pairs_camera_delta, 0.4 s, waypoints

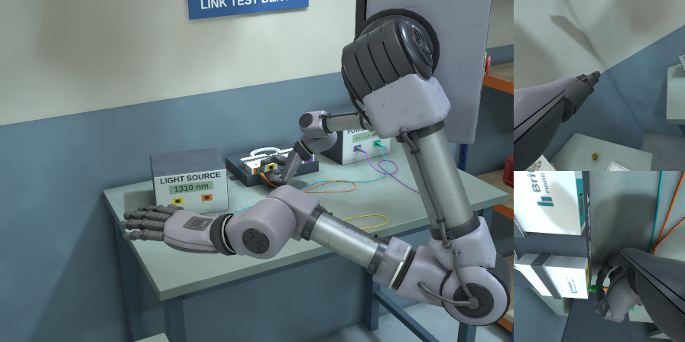R 5 7 1830, -99 6 13, 8 98 17, 0, tips 13 37 108, 22 56 109, 5 45 63, -12 43 56, -28 40 51. L -143 148 1077, -40 66 63, 80 59 -11, 29, tips 56 -104 74, 30 -143 97, 5 -153 102, -20 -145 97, -44 -122 85. Base. Camera 789, -3 -92 -40

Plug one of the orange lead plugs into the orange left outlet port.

R: position x=-8 y=-12 z=+8 rotation rx=+0.0 ry=-0.1 rz=+0.3 thumb thumb_x=+7 thumb_y=+26 thumb_z=-17 index index_x=-2 index_y=-24 index_z=-19 middle middle_x=+0 middle_y=+0 middle_z=+1 ring ring_x=+0 ring_y=-1 ring_z=+1 little little_x=+0 little_y=+0 little_z=+0 | L: position x=-1 y=+0 z=+2 rotation rx=-0.1 ry=+0.1 rz=+0.1 grip=-1 thumb thumb_x=-1 thumb_y=-1 thumb_z=+0 index index_x=+0 index_y=+0 index_z=+0 middle middle_x=+0 middle_y=+0 middle_z=+0 ring ring_x=+0 ring_y=+1 ring_z=+1 | base forward=+0 left=+0 turn_left=+0.0
